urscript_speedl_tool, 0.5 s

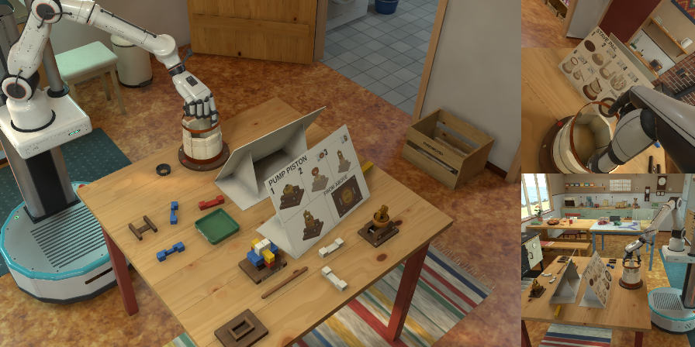R -233 1270 1703, -2 100 -6, 81 -2 -59, 73, tips 23 1 178, 22 129 180, 9 62 105, -14 57 94, -30 55 85. Base. Camera 1464, 0 68 74, 100 0 0

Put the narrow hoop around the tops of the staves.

speedl(in_tool([0.001, -0.001, 0.022, 0.01, -0.05, 0.00]), a=5)
rq_move(31)
set_thumb([0.000, 0.000, 0.000])
set_index([0.000, 0.000, 0.000])
set_middle([0.000, 0.000, 0.000])
set_ring([0.000, 0.000, 0.000])
set_little([0.000, 0.000, 0.000])
set_base([0.000, 0.000, 0.000])
